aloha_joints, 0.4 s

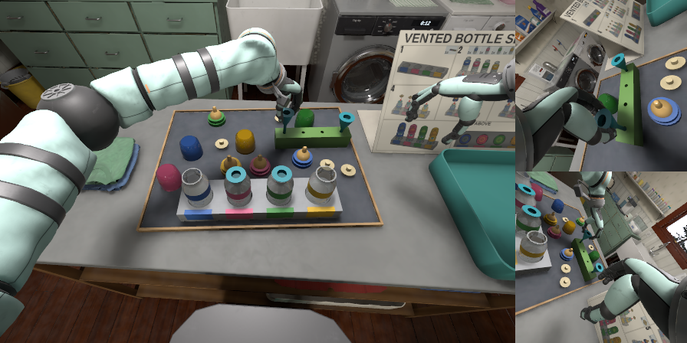R joints 69 97 -46 119 118 -67 27, 470 -283 215, 0 0 -100, 82 57 0, 56, tips 13 5 104, 17 74 105, 3 74 106. L joints 91 30 -67 73 91 -67 38, 610 -41 118, 0 1 -100, -72 69 0, 29, tips 13 -18 104, 18 -59 105, 3 -60 105. Torso joints 218. Base. Head 3 45. Camera 154 3 492, 59 4 -81, 6 -100 -1
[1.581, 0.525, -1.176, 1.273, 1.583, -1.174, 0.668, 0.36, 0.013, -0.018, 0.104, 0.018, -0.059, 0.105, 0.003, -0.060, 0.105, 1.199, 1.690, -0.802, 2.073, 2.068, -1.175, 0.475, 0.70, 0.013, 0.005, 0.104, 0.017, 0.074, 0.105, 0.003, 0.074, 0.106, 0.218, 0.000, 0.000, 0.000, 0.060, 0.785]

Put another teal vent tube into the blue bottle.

[1.631, 0.602, -1.082, 1.312, 1.818, -1.296, 0.462, 0.17, 0.013, -0.022, 0.104, 0.017, -0.057, 0.105, 0.003, -0.058, 0.104, 1.200, 1.689, -0.802, 2.074, 2.067, -1.176, 0.479, 0.70, 0.013, 0.005, 0.104, 0.018, 0.073, 0.106, 0.003, 0.073, 0.106, 0.218, 0.000, 0.000, 0.000, 0.059, 0.785]
